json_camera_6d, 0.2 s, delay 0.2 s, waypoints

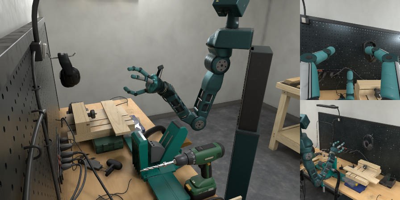R -90 -100 1012, -90 -22 -37, -38 3 92, 89, tips 0 -53 153, 46 26 153, -46 27 152. Camera 1618, 0 -93 -38
{"arm": {"position": [-0.090, -0.100, 1.012], "rotation": [0.189, -0.975, 0.114, -0.383, 0.034, 0.923], "gripper": 0.089, "thumb": [0.000, -0.053, 0.153], "index": [0.046, 0.026, 0.153], "middle": [-0.046, 0.027, 0.152]}}

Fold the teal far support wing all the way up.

{"arm": {"position": [-0.050, -0.085, 0.997], "rotation": [0.159, -0.960, 0.232, -0.403, 0.152, 0.903], "gripper": 0.090, "thumb": [0.000, -0.053, 0.153], "index": [0.046, 0.027, 0.153], "middle": [-0.046, 0.026, 0.152]}}
